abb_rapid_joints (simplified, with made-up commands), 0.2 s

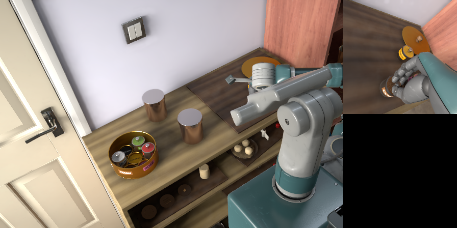R joints 92 72 -92 122 -127 88 -91, 500 -308 64, 1 0 -100, 78 -62 0, 5, tips 15 35 124, 24 54 125, 6 57 125, -10 40 63, -21 39 57. Torso joints 569. Base. Camera -173 320 900, 67 -28 -69, -51 -85 -14
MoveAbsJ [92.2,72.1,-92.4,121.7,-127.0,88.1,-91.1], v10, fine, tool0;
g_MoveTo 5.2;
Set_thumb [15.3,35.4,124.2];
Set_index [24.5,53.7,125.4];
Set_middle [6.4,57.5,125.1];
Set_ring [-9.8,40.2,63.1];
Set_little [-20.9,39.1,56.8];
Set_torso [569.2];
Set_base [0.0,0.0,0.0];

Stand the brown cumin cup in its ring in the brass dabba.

MoveAbsJ [94.2,72.2,-91.5,121.7,-125.0,89.7,-92.4], v100, fine, tool0;
g_MoveTo 0.0;
Set_thumb [16.1,43.3,121.8];
Set_index [23.2,49.0,123.9];
Set_middle [6.5,52.6,123.3];
Set_ring [-9.8,40.2,60.8];
Set_little [-20.5,39.6,54.9];
Set_base [0.0,-0.1,0.0];
